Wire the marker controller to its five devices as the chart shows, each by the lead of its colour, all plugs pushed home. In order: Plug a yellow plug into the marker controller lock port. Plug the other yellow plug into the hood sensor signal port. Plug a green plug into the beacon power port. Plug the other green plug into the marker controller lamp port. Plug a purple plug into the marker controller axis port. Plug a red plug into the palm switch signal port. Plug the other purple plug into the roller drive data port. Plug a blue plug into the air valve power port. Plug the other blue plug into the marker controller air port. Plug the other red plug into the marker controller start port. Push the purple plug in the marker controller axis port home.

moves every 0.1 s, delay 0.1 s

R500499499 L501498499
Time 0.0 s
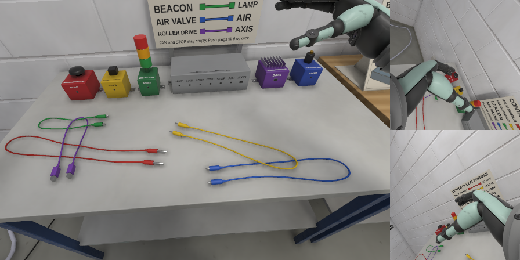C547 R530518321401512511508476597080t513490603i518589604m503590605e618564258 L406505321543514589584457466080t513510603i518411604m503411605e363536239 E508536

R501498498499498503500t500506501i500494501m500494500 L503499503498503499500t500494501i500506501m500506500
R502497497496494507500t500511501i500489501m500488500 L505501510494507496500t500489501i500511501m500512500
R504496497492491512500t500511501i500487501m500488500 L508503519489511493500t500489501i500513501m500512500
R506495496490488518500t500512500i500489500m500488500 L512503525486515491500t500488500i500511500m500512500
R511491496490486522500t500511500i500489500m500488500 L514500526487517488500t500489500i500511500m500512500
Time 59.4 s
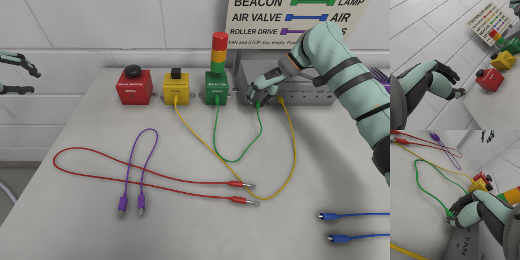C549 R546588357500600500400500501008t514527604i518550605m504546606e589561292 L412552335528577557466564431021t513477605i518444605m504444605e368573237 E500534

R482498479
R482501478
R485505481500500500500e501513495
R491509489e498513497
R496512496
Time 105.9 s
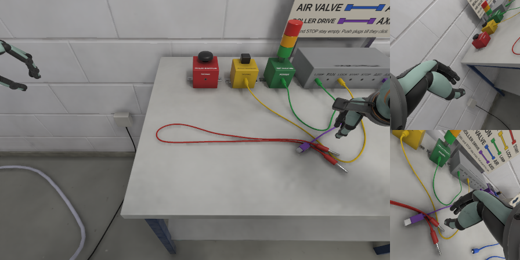C549 R585579323500600501550499587021t513522605i518556605m504556606e628544251 L410552335513596526458530414021t512477605i518444606m503444605e378574262 E500534

R497530500501503503500t500503500i500498500m500498500
R498526500501502503500t500503499i500498499m500499499
R499520499t500507498i500496499m500497499
R499514498t500501500i500499500m500499500
R500507498t500504499i500498500m500499500
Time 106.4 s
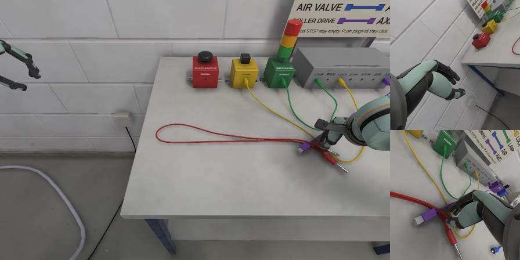C549 R583594323496600502553501585010t513529603i518551604m504553604e628552250 L410552335513596526458529414021t512477605i518444606m503444605e378574262 E500534

R500502499
Rt500497501i500501501m500500501
Rt500495501i500502501m500501501
hold
Rt499500501i500497500m500499501
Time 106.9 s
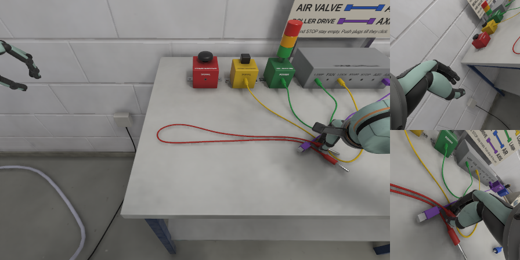C549 R583595323496600502553500585013t513526604i518553606m504552605e628553250 L410552335513596526458530414021t512477605i518444606m503444605e378574262 E500534

Rt500504500i500494499m500496500
Rt500505500i500493500
R500500499m500495500
Rt500502499i500498499m500499500
Rt500508498i499494498m500497499
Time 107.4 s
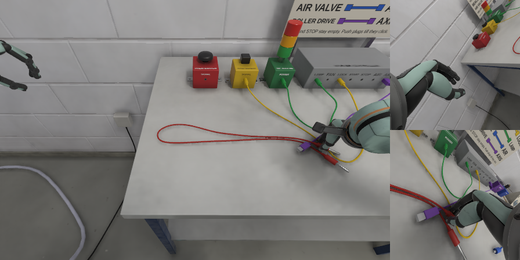C549 R583595323496600503553500585010t513527605i518549607m504550606e628553250 L410552335513596526458530414021t512477605i518444606m503444605e378574262 E500534

Rt501513496i499491497m500496498
Rt501516495i499489496m500495498
hold
Ri499490496
hold
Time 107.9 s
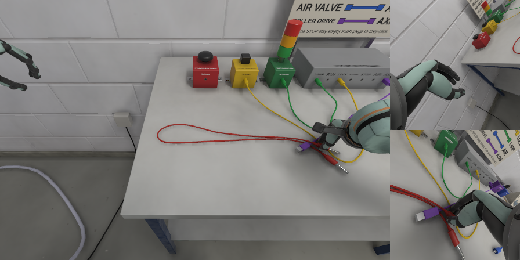C549 R583595323496600502553500585008t512528605i518548606m504550605e628553250 L410552335513596526458530414021t512477605i518444606m503444605e378574262 E500534

hold
hold
hold
R500488499
R500476500
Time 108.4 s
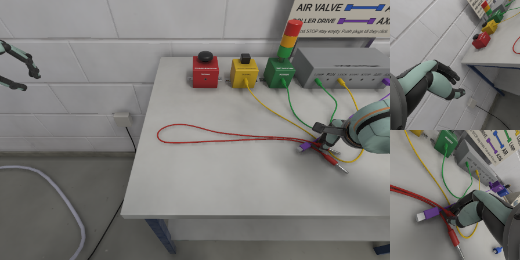C549 R583594323496600502553500585008t512528605i518548606m503550605e628553250 L410552335513596526458529414021t512477605i518444606m503444605e378574262 E500534

R500471501
R500473501
R500482501
hold
hold
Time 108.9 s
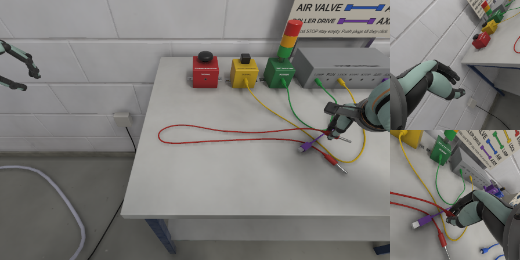C549 R583583324496600502553500585008t512528605i518548606m503550605e627547252 L410552335513596526458530414021t512477605i518444606m503444605e378574262 E500534

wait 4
R500499500
hold
hold
hold
R490497501500488500500
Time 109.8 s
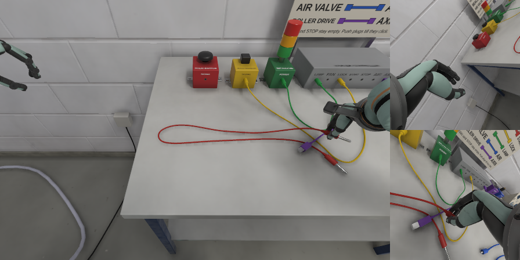C549 R583583324496600502553500585008t512528605i518548606m503550605e627547252 L410552335513596526458529414021t512477605i518444606m503444605e378574262 E500534

R481496504500476499500e498515504
R478496505500473499500e497519506
R478496506500473500500
R478497506500472500500
R478496506501472500500
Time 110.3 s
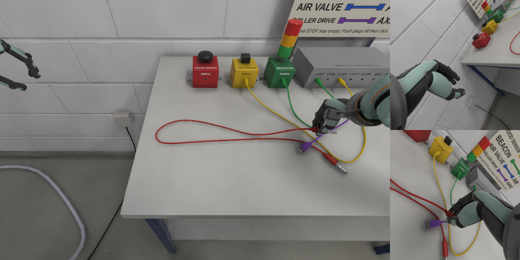C549 R574582327497600500517501598008t512528605i518548606m503550605e626553254 L410552335513596526458529414021t512477605i518444606m503444605e378574262 E500534

R478496505501472500500
R478496505500472500500
R478496505500472500500
R478496505501472500500
R478497505501473500500e484516519
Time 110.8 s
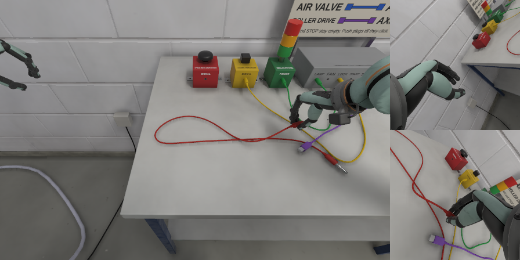C549 R562581330498600498464501593008t512528605i518548606m503550605e622560260 L410552335513596526458529414021t512477605i518444606m503444605e378574262 E500534

R478497505501473499500e481514521
R478496505501472500500e480510522
R478496505501472500500e479507523
R478496505501473500500e478506524
R479496506501473500500e476503524
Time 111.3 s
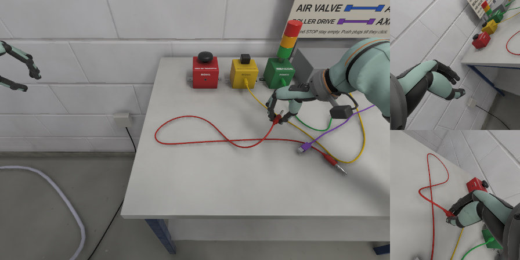C549 R550580334499600499422500563008t512528605i518548606m503550605e613566271 L410552335513596526458529414021t512477605i518444606m503444605e378574262 E500534

R479496506501473500500e474501524
R480496504501474500500
R487497501501484500500
R496498500
R501499499500500500500
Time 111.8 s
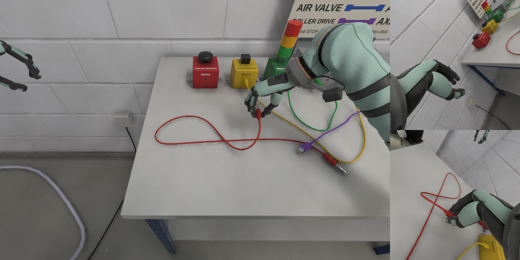C549 R539579337500600500402500522008t512528605i518548606m503550605e602566282 L410552335513596526458529414021t512477605i518444606m503444605e378574262 E500534

hold
R501498499 B501501500
B508506500
B519515499
B530523499
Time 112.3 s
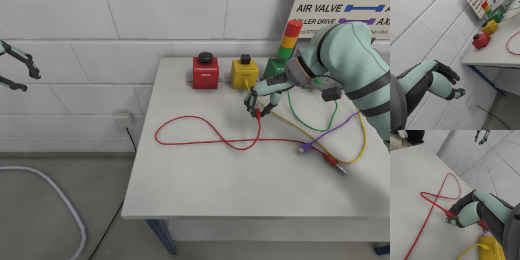C548 R539578338499600500402499522008t512528605i518548606m503550605e600567283 L410551335513595527458530415021t512477605i518444606m503444605e377574263 E500534

B538528499
B539529499
B534526498
B523518499
B510507500
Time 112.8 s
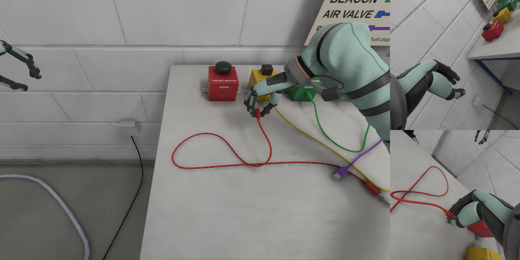C549 R539579337500600499402500522008t512528605i518548606m503550605e603566280 L410553335514596526458529414021t512477605i518444606m503444605e380574260 E500534

hold
hold
hold
hold
hold
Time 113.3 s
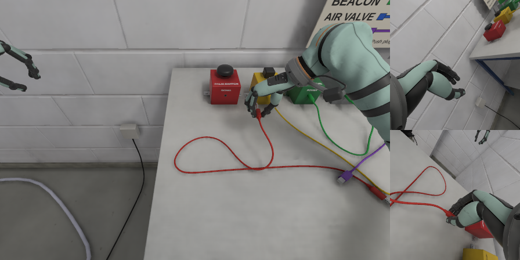C548 R539578337499600500402499522008t512528605i518548606m503550605e601566283 L410551335513595527458530414021t512477605i518444606m503444605e377574263 E500534

hold
hold
hold
hold
hold
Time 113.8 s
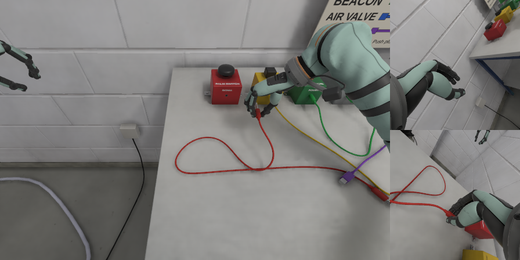C549 R539578337500600500402500522008t512528605i518548606m503550605e601566282 L410552335513596527458530414021t512477605i518444606m503444605e378574262 E500534

R482501506500493500500
R465504513500486500500
R464507517500486500500
R471510519501489500500
R483512519501494500500
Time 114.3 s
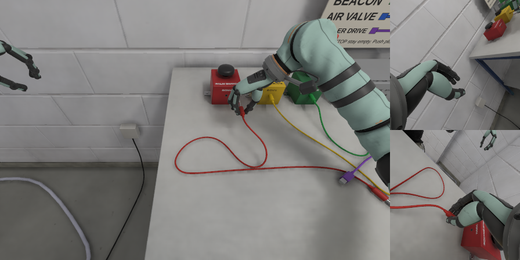C549 R528581342500600499400500506008t512528605i518548606m503550605e590566290 L410552335513596526458529414021t512477605i518444606m503444605e378574262 E500534

R494513519
R500510518
R501505515
R501501508501500500500
hold
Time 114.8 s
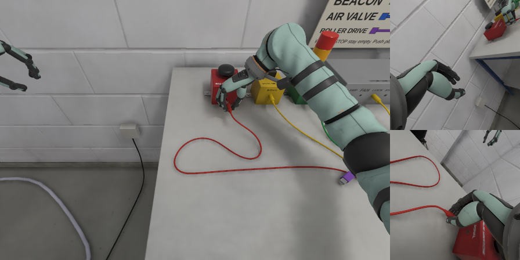C549 R523587353500600499400500501008t512528605i518548606m503550605e579565294 L410552335513596526458529414021t512477605i518444606m503444605e378574262 E500534

hold
R501498499501500500500
R501499499
R501499499501501500500
R501498502502504500500
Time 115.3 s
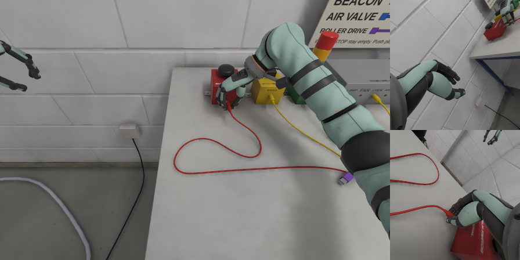C549 R523587354500600500400500501008t512528605i518548606m503550605e578565295 L410552335513596526458530414021t512477605i518444606m503444605e378574262 E500534

R501498504504507500500
R501498505503506500500
R501499506
R500499506
R500499506
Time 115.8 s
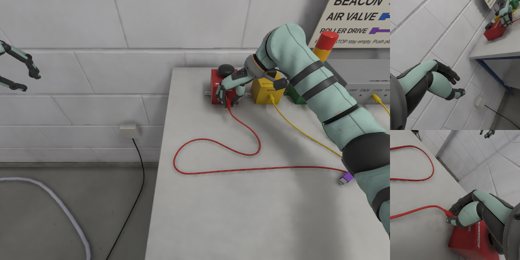C549 R524587357500600504400500509008t512528605i518548606m503550605e578566294 L410552335513596526458530414021t512477605i518444606m503444605e378574262 E500534

R501498505
R501498505
hold
hold
hold
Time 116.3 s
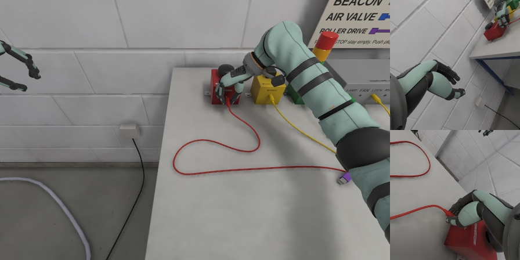C549 R523587360500600503400500508008t512528605i518548606m504550605e576564296 L410552335513596527458530414021t512477605i518444606m503444605e378574262 E500534

hold
R502498500t503518494i499488496m500494498
Rt504527488i499483492m500491496
R502498500t504530485i499480490m500489495
R502499501i499479490m501489495
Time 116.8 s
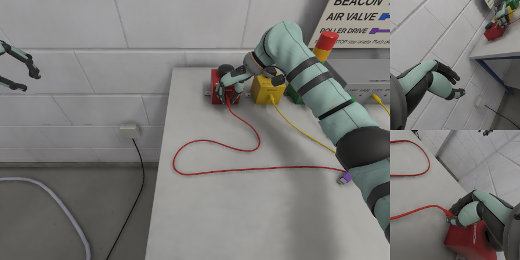C549 R524587360500600504400500508007t512529605i517548606m503550605e576564296 L410552335513596526458530414021t512477605i518444606m503444605e378574262 E500534

R502499503
R502498504
R502498505
R502499506
R503499508
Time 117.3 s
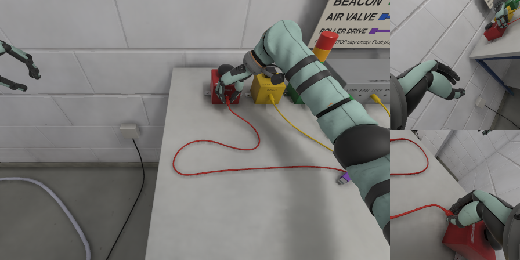C549 R524587362500600503400500508006t513530604i518548606m504550606e574563297 L410552335513595527458530414021t512477605i518444606m503444605e379574263 E500534

R503499509
R503499508
R503499507
hold
hold
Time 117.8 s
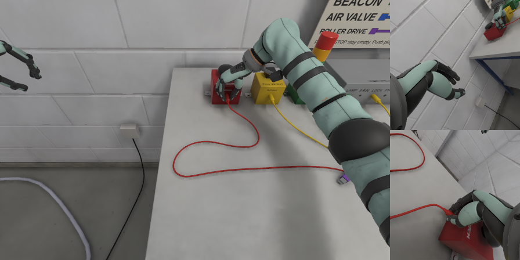C549 R524587365500600503400500508006t514530604i518549606m505550606e571561298 L410552335513595527458530414021t512477605i518444606m503444605e379574263 E500534

hold
hold
R502499503t502523490i498484493m499491496
R501499502t500508498i499494498m500497499
R501498501t500499500i500501500m500501500
R500498500t500499500i501501500
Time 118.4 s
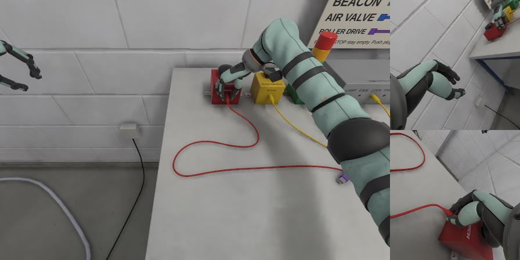C548 R524587365500600504400500508007t514529605i518549606m505550606e571561299 L410552336513595527458530414021t512477605i518444606m503444605e379574263 E500534

R500499499t500499500i500502500m500502500
Rt500498500i500502500m500503500
Rt499495499i500507499m500507499
Rt499494499i500506499m499508499
Rt499496500i500504500m499508500
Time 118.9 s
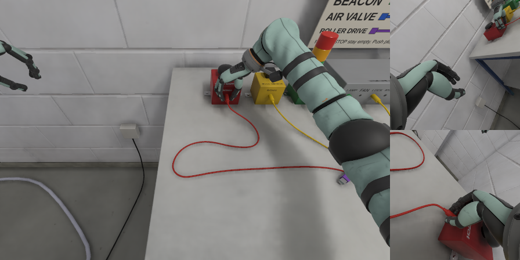C549 R524587365500600504400500508014t514526605i518553606m506553605e571561298 L410552335513596526458530414021t512477605i518444606m503444605e378574262 E500534

R500496498t499499500i500501500m498506500 L504499499500499500500
R500485495 L520505500498493501500
R502474489m497502500 L537511501496487502500e504497509
R507471476500503502500 L546512501496484501500e507493515
R513473465500505503500m499496500 L547512501496483501500e509489520
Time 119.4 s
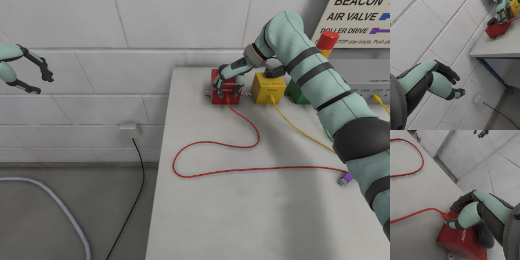C549 R524583363501600504400500508023t513522604i518557606m504561605e574559297 L416554335510596525464527411021t512477605i518444606m503444605e379573263 E500534

R524478468500510505500m501495500 L547512501496483501500e512485524
R532483478500514507500 L546512502496484500500e517484529
R535485485500515508500 L546512502495484500500e523484533
R536486488500516508500 L546513502495484500500e529484534
R536486488501516508500e530508475 L545513502495484499500e533483533
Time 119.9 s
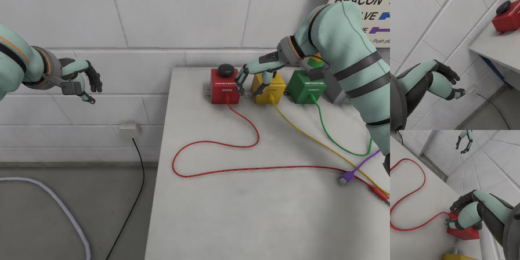C549 R536571349492599507405490528021t513523604i518557606m504556605e595564287 L443563337500599517497517402021t512477605i518444606m503444605e386564277 E500534

R535486487502516508500e528509474 L545513501495483498500e536482532
R535486487503516508500e527507473 L545513501496483498500e539481530
R535486487503516507500e526504472 L545513502496484498500e540474527
R534486487503516506500e524503472 L545513502495484498500e540464523
R533486487504516506500 L544513501495484498500e543460519
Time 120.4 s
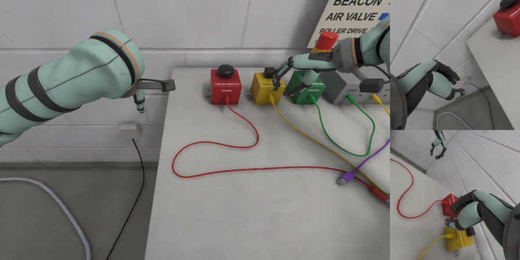C549 R555564343481597516421475555021t513523604i518557606m504556605e612567271 L467572338497600508528508404021t512477605i518444606m503444605e406552294 E500534

R533486487505515506500 L543513501496483497500e548466515
R533486487505515506500 L540512501496484497500e547474510
R533486488505516506500 L524506500498491497500e530487505
R533486488505516505500 L508501499500497498500
R530486487506516504500
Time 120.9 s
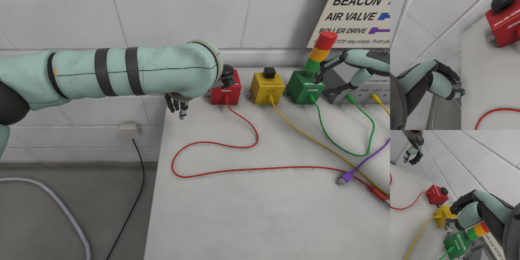C549 R573557337476592532444460573021t513523604i518557606m504556605e622569254 L488579339499600500553501415021t512477605i518444606m503444605e427534301 E500534

R528486488506515503500
R518491492503509502500
R506497497 L499498499
R500499500500501500500
hold
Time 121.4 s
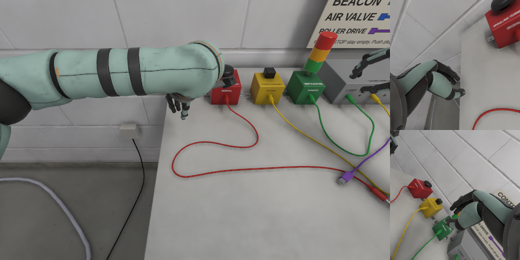C549 R586552333479588543462452579021t513523604i518557606m504556605e626570244 L488579339500600500554500416021t512477605i518444606m503444605e428534301 E500534

hold
hold
hold
hold
R498498499e498503504 L498499500
hold
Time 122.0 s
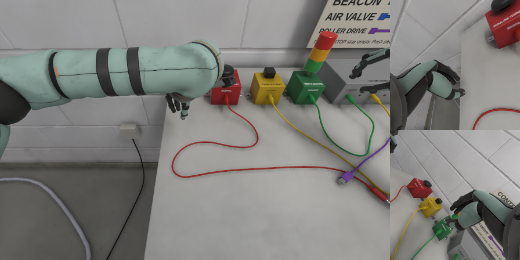C549 R586552333479588543463452579021t513523604i518557606m504556605e626570244 L488579339500600500553500415021t512477605i518444606m503444605e428534301 E500534

hold
hold
hold
B499496500
B496488500
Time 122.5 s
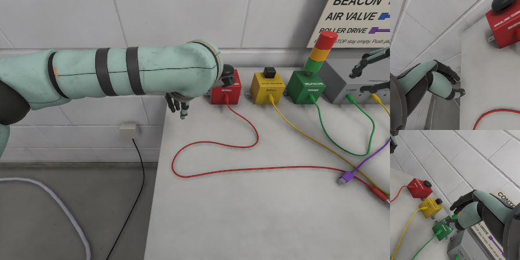C549 R586552333479588543463452579021t513523604i518557606m504556605e625571244 L488579339500600500553500415021t512477605i518444606m503444605e428534301 E500534

B492479500
B489470501
B487462501
B484456500
B482450500
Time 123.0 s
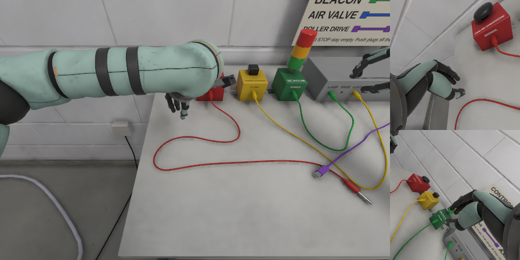C549 R586552333480588543463452579021t513523604i518557606m504556605e624571245 L488579339500600500553500415021t512477605i518444606m503444605e426534302 E500534

B480444501
B478440501
B477438501
B477436501
B477436501
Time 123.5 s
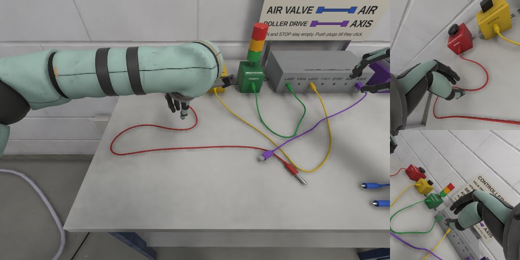C549 R586552333479588543463452579021t513523604i518557606m504556605e625571244 L488579339500600500553500415021t512477605i518444606m503444605e428534301 E500534

B477437501
B478438501
B479442500
B481446500
B483452501
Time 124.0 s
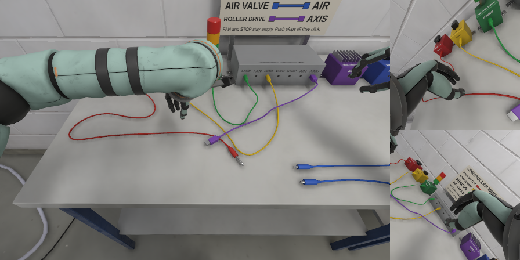C549 R585552333479588543463452579021t513523604i518557606m504556605e622571245 L487579339500600500553500415021t512477605i518444606m503444605e424534302 E500534

B485458501
B488466500
B491474500
B493482500
B496491500
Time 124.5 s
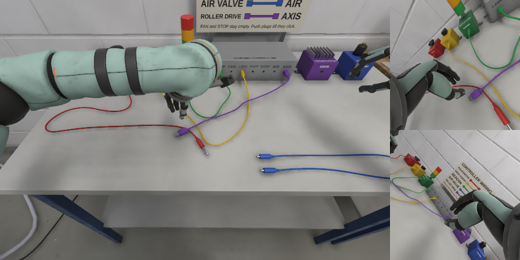C549 R585552333479588543463452579021t513523604i518557606m504556605e623571245 L487579340500600500554500416021t512477605i518444606m503444605e425535301 E500534

hold
R497498499
hold
hold
hold
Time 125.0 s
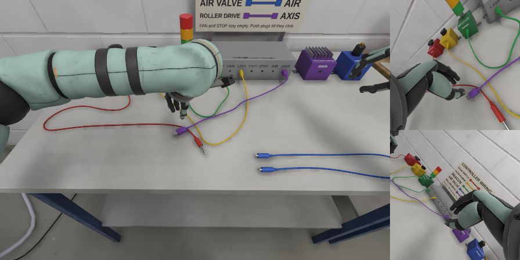C549 R585552333479588543462452579021t513523604i518557606m504556605e626571244 L488579339500600500553500416021t512477605i518444606m503444605e428535300 E500534

hold
hold
L498501499i500501500
L500514498t501498500i500503500m500501500
L501527497t501493498i500505498m500502499
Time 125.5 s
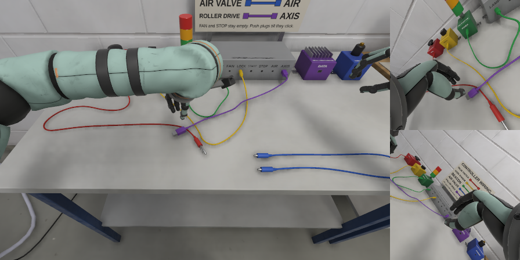C549 R585552333479588543463452579021t513523604i518557606m504556605e625571244 L488580339500600500553500416021t512477605i518444606m503444605e428535301 E500534

L501529497t500499500i500501500m500501500
L500526498500501499500i500498500
L499521498
L499515498i500499500e501517500
L499507498t500501500
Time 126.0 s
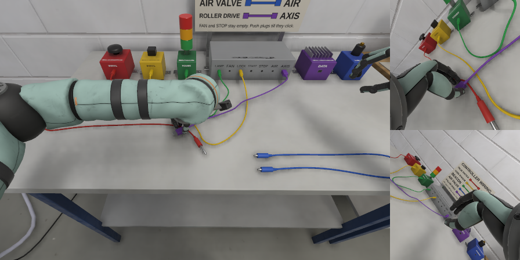C549 R586552333479588543463452579021t513523604i518557606m504556605e625571244 L488595339500600500553500415018t513476604i518445605m503445605e428544301 E500534

L499501499
hold
hold
Lt500497500i500501500m500503500
Lt500495500i500504500m500505500
Lm500505500
